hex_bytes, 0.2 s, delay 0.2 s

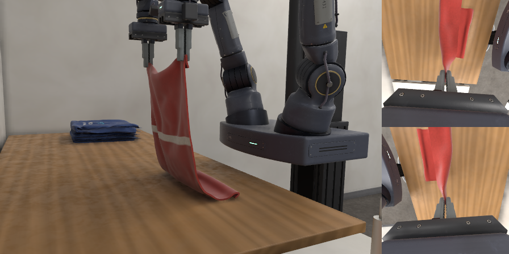R -135 -73 1055, 0 100 0, -91 0 -42, 4. L -19 -74 801, 0 100 0, 91 0 42, 4. Base. Camera 1086, 0 12 99, 100 -1 0

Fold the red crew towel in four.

8018BE8CF800800800FFF7FC7428D6800800800FFF800800800
